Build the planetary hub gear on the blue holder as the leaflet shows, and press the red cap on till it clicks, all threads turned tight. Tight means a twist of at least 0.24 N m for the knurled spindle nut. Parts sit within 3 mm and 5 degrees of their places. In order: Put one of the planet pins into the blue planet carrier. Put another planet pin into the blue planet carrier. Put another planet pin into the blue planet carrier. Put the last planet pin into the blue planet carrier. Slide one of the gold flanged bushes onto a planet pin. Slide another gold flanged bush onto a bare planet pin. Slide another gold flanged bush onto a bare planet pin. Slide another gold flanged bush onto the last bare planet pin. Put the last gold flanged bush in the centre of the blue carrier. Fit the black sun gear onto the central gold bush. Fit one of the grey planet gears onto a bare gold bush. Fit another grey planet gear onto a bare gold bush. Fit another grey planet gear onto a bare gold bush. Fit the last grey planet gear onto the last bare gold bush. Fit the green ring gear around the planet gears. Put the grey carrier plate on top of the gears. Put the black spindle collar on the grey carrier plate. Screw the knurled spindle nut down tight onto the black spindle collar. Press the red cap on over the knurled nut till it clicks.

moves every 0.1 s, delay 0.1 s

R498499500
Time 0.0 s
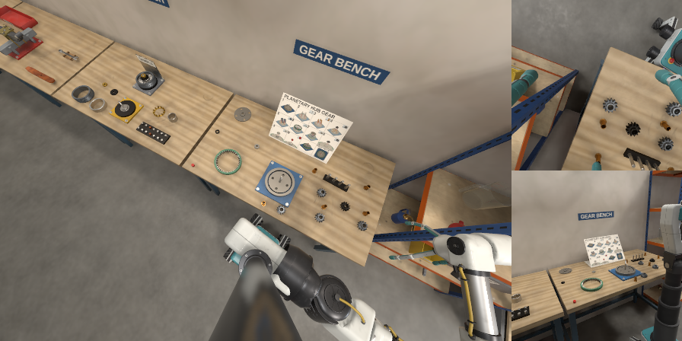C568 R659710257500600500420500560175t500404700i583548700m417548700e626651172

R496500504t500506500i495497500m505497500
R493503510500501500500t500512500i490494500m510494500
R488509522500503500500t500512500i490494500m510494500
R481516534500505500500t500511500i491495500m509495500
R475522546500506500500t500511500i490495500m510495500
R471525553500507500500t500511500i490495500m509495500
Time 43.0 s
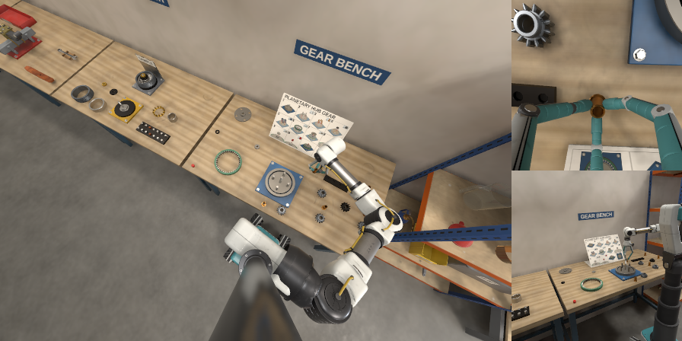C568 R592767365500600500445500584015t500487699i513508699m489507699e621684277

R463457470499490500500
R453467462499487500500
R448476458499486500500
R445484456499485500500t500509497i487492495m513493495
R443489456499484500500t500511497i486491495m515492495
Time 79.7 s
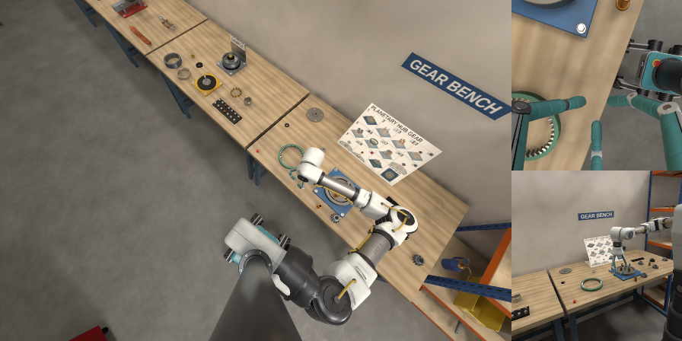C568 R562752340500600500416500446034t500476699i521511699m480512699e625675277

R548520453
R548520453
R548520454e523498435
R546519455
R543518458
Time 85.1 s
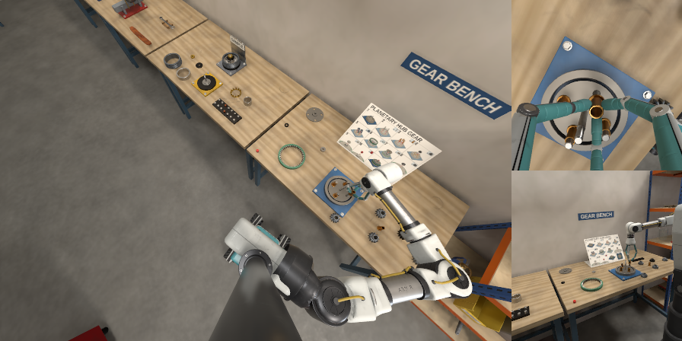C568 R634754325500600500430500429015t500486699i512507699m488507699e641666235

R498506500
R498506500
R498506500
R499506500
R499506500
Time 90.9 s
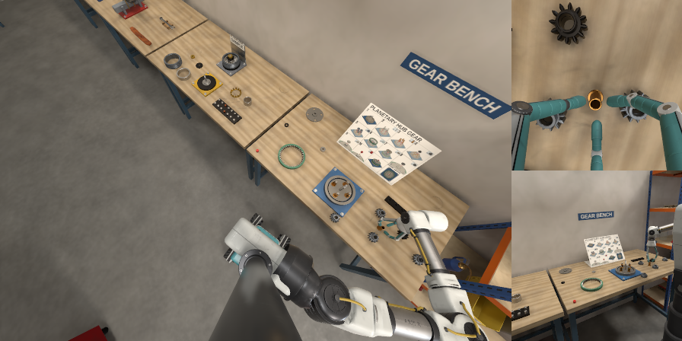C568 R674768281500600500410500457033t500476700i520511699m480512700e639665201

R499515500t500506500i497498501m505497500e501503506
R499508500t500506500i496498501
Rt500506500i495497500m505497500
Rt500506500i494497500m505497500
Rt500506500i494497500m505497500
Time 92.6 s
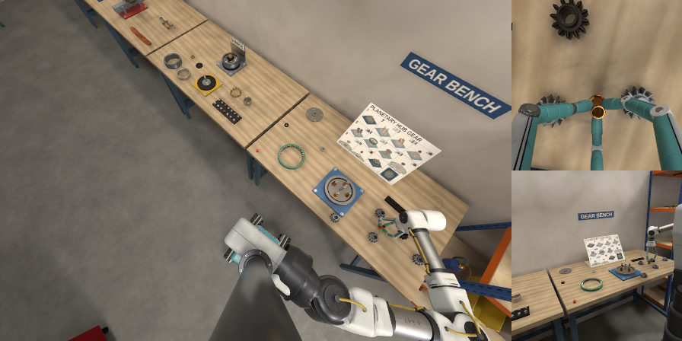C568 R672766283500600501410500457015t500488699i513507700m488507699e639664202

R457466545500497500500
R454471549e506496530
R452475550500497500500e506498535
R451475551e506496541
R450477551500497500500
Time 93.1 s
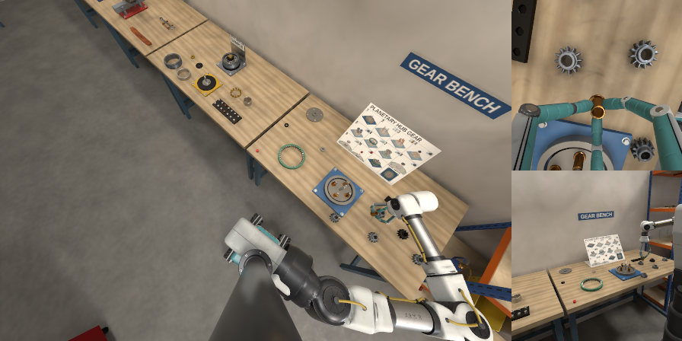C568 R657753300500600501411501454015t500488699i513507700m488507699e641663211

R451477551i483491493
R451477551500497501500
R452477550
R453479549500498500500
R456482546500498500500e496495546
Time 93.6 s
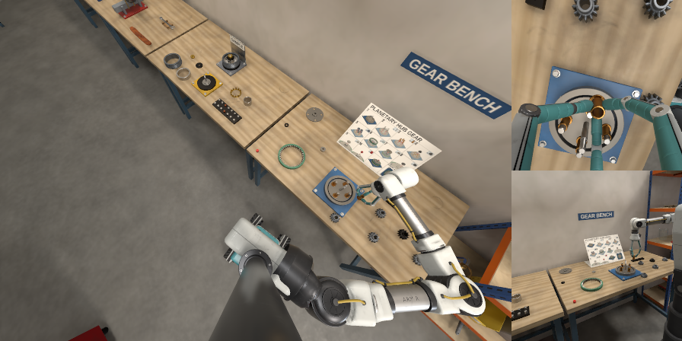C568 R638744320500600501413500451015t500488699i512508699m488507699e642662229

R464491537m518492493e495499539
R474499526e496500526
R485503514
R492502506
hold
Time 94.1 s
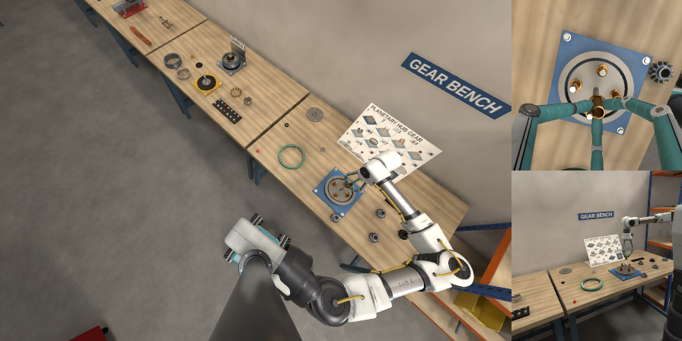C568 R626741333500600500414500450015t500488699i513508699m488508699e641661243

hold
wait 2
R500500500
R500502500
R500504500
R499505500
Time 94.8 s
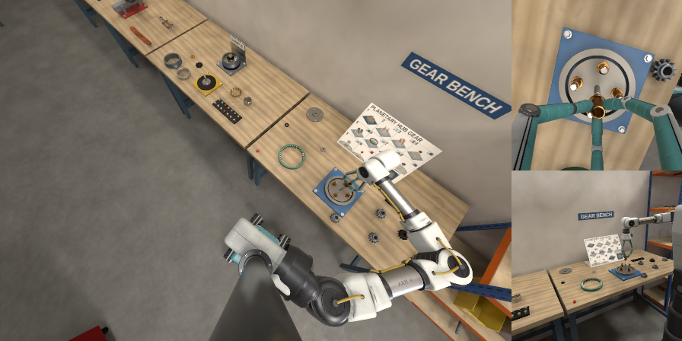C568 R626742334500600501414500450015t500488699i513508699m488508699e641661244

R499506500
R498506500t500510497
R498507500
R498507500
R498507500
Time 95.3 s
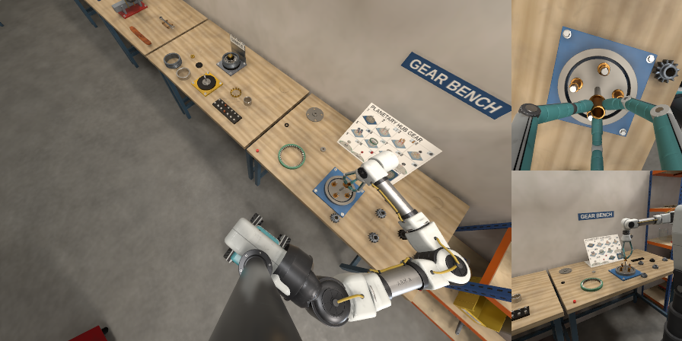C568 R626744334500600500414500450015t500488699i513508699m488508699e641663244

R498506500
R499506499
R499506499
R499506499
R498506500
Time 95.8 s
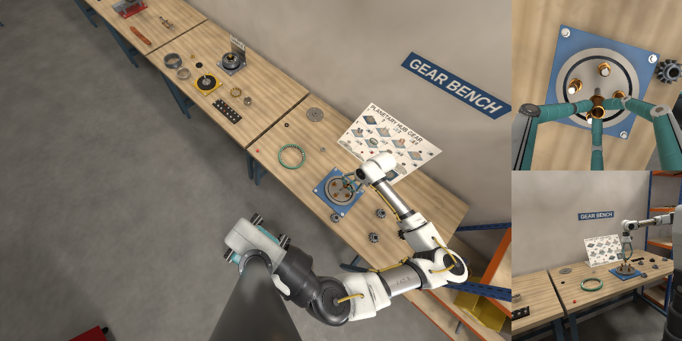C568 R626748334500600501414500450015t500488699i513508699m488508699e640664244

R498506500
R498507500
R498507500
R499506500
R499506500500500499500i482491493
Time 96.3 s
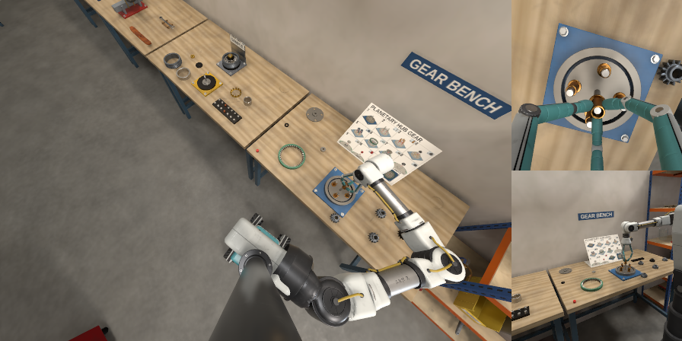C568 R626751334500600500414500450015t500488699i513508699m488508699e640666244

R499506500
R498506500
R499506500
R499506499
R499506499
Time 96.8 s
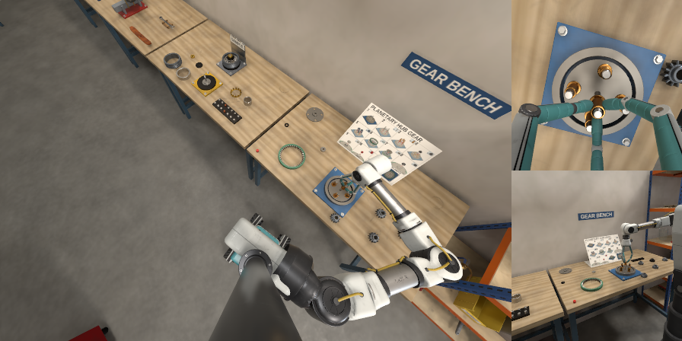C568 R626754334500600500414501450015t500488699i512508699m488508699e640667245

R498507499
R498507500
R498507500
R499506500
R499506500
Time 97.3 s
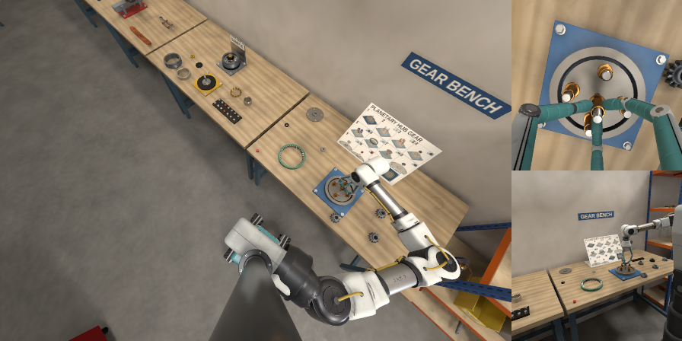C568 R626757334500600500414500450015t500488699i512508699m488508699e640669245

R499506500
R498506500
R499506499
R499507499
R499507499
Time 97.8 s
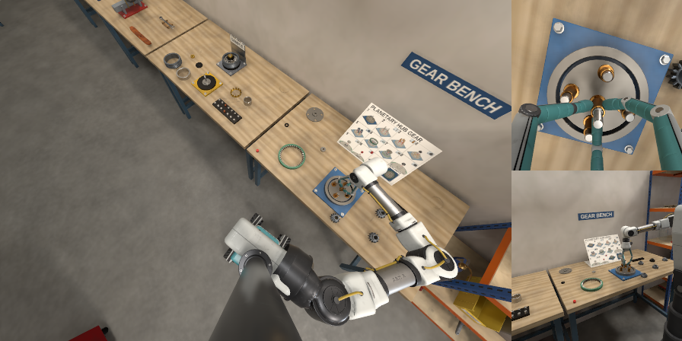C568 R626760334500600500414500450015t500488699i512508699m488508699e639670245

R499507500
R499506500
R499506500
R499506500
R499506500
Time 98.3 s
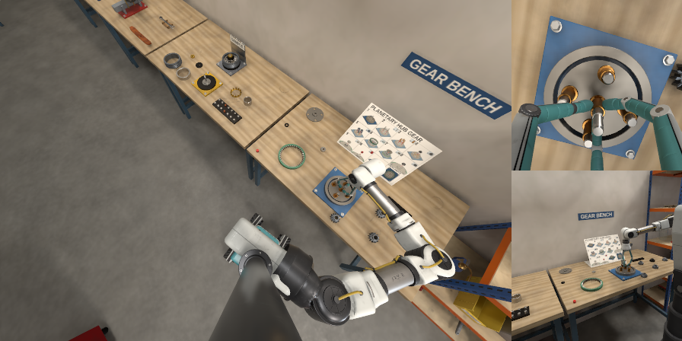C568 R626763334500600500414500450015t500488699i512508699m488508699e639671245

R498506499
R498504499t500509498m518492493
hold
hold
hold
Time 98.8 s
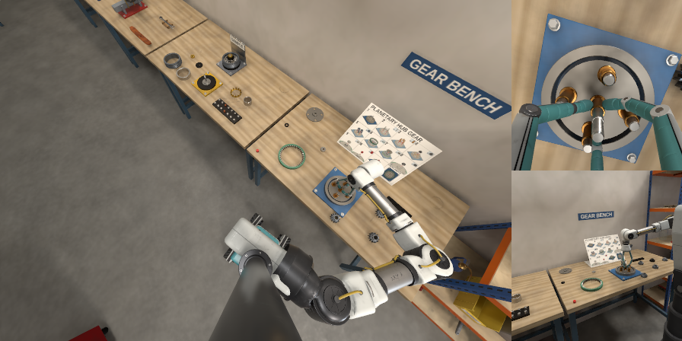C568 R626765334501600500414501450015t500487700i512508699m488507699e639672245

R499500500t500505498i491495497m509496497
R499498500499500501500t500501500i500500501m500500501
R499491500t500499500i501500500m499501500
R499481500t500498500i501501500m499501500
R499464500t500498499i502501499m499501499e504481496
R501450498t500501500i499500500m501499500
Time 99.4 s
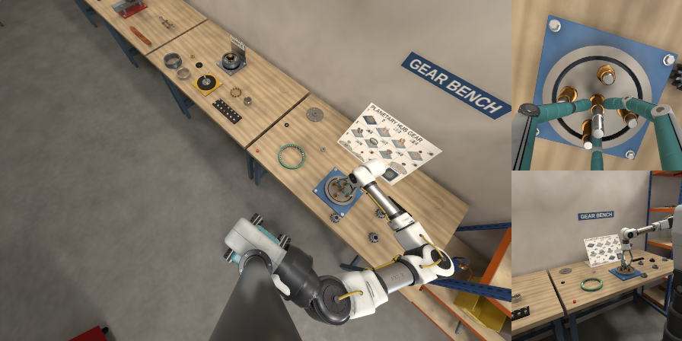C568 R626762334500600500414499450019t500485700i514509700m486509700e639672245

R511447490500501500500t500495500i504502500m496502500
R523454480500503500500t500489500i509505500m491505500
R538471468500506500500t500488500i509504500m491505500
R549487460500509500500t500493500m495502499
R554500455499510500500m498501500
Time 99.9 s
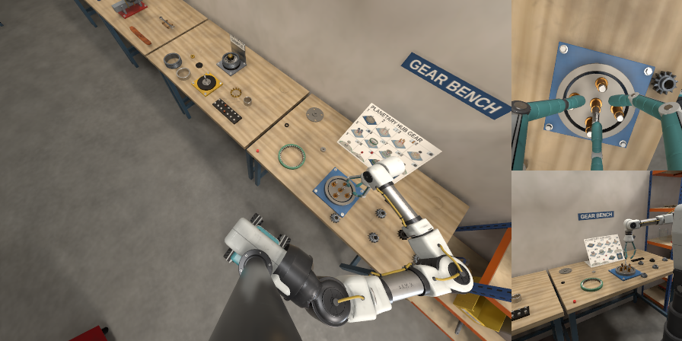C568 R634746328500600500412500453040t500474699i523513700m477513700e642663238

R556506454499511500500e502498456
R556509453499511500500m501500500e501497460
R556510453500511499500e500496462
R556510453500512499500
R557509453500512499500
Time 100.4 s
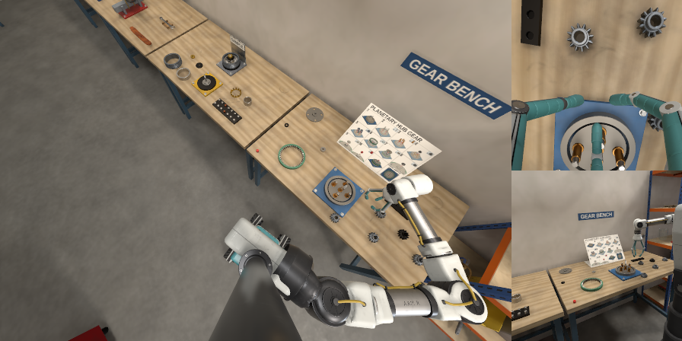C568 R656749310499600500406499467041t500473700i523513700m476514699e642662222

R557509453500512499500
R557509453500512499500
R557509453500512499500
R556509453500512500500
R556510454500512500500
